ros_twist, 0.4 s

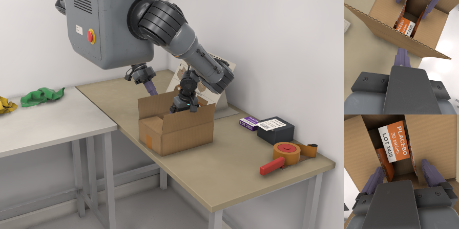R 394 162 112, 3 28 -96, 100 -8 0, 94. L 364 344 179, 17 -61 -78, -96 -27 0, 0. Base. Camera -653 -1362 972, 50 76 -41, 84 -54 1

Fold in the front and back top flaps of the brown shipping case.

right_twist: {linear: {x: 0.000, y: 0.000, z: 0.000}, angular: {x: 0.00, y: 0.00, z: 0.00}}
right_gripper: {position: 0.094}
left_twist: {linear: {x: 0.005, y: -0.134, z: -0.001}, angular: {x: 0.00, y: 0.00, z: 0.00}}
left_gripper: {position: 0.002}
cmd_vel: {linear: {x: 0.000, y: 0.000}, angular: {z: 0.000}}
